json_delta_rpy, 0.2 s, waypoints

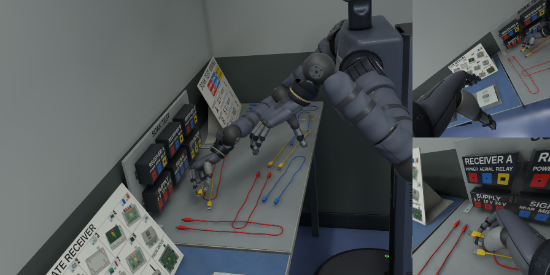R 617 141 74, 4 66 -75, 100 -6 0, 3, tips 18 34 125, 16 58 126, 7 45 63, -10 42 56, -22 42 51. L 316 462 394, 0 0 -100, -100 0 0, 96, tips 15 12 123, 21 -106 124, 4 -106 125, -13 -107 122, -28 -104 102. Base. Camera 274 1544 953, 18 -88 -43, -98 -13 -15

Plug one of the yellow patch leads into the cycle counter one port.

{"right": {"position": {"x": -9.9, "y": -1.3, "z": 30.0}, "rotation": {"roll": 0.5, "pitch": -0.2, "yaw": -9.1}, "grip": 0.00, "thumb": {"thumb_x": 2.4, "thumb_y": 21.6, "thumb_z": -8.0}, "index": {"index_x": 3.9, "index_y": -20.0, "index_z": -8.0}, "middle": {"middle_x": 0.0, "middle_y": -0.6, "middle_z": 0.3}, "ring": {"ring_x": 0.4, "ring_y": -0.9, "ring_z": 0.3}, "little": {"little_x": 0.6, "little_y": -0.8, "little_z": 0.6}}, "left": {"position": {"x": 0.5, "y": 0.8, "z": 0.1}}}
